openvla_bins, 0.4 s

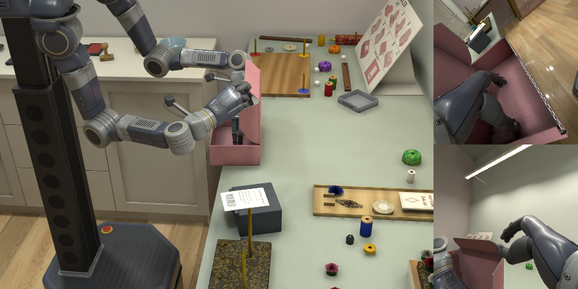R 66 -138 1560, 51 -18 84, 58 -66 -49, 13, tips 22 37 122, 23 66 126, 9 64 125, -10 42 58, -22 41 52. L 69 -30 1831, 5 85 53, 2 -53 85, 90, tips 15 7 124, 24 -99 126, 8 -99 124, -9 -41 65, -22 -40 59. Base. Camera 978, -4 -84 -54

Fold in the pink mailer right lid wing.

128 128 128 128 128 129 104 126 124 128 128 129 128 126 130 128 128 126 131 128 127 131 128 128 128 128 128 128 235 128 128 128 128 128 128 128 128 128 128 128 128 128 128 128 128 128 128
